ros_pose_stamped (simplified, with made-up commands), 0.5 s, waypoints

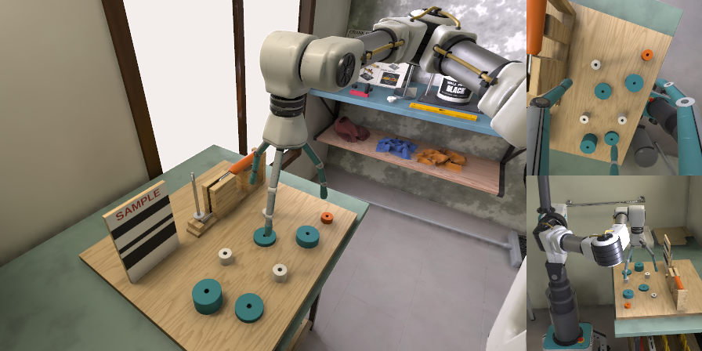R 448 -118 151, -1 1 -100, -99 17 1, 175, tips 0 -96 200, 83 48 200, -83 48 200. Base. Camera 184 287 554, 50 -65 -57, -79 -62 1
pose: {position: {x: 0.4478, y: -0.1179, z: 0.1508}, orientation: {x: -0.643, y: 0.766, z: 0.005, w: 0.001}}
gripper: {position: 0.1749}
thumb: {thumb_x: 0.0000, thumb_y: -0.0962, thumb_z: 0.1996}
index: {index_x: 0.0832, index_y: 0.0480, index_z: 0.1996}
middle: {middle_x: -0.0832, middle_y: 0.0480, middle_z: 0.1996}
base: {forward: 0.0000, left: 0.0000, turn_left: 0.000}

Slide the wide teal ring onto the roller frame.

pose: {position: {x: 0.4450, y: -0.1094, z: 0.1534}, orientation: {x: -0.640, y: 0.768, z: 0.002, w: 0.000}}
base: {forward: -0.0641, left: 0.0403, turn_left: 0.000}
